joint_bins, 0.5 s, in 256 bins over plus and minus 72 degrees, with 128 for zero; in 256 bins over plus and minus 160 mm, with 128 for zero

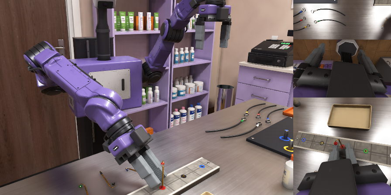R joints 124 12 30 61 -9 -31 -14, 765 -124 35, 63 36 -69, 50 -86 1, 22. L joints 144 0 15 27 59 -159 77, 550 208 304, 0 0 -100, 0 -100 0, 94. Torso joints 555. Camera 1178 -373 381, -84 45 -30, 47 88 1

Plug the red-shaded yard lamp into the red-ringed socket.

147 136 124 148 127 128 131 136 128 128 128 129 127 129 127 255 128
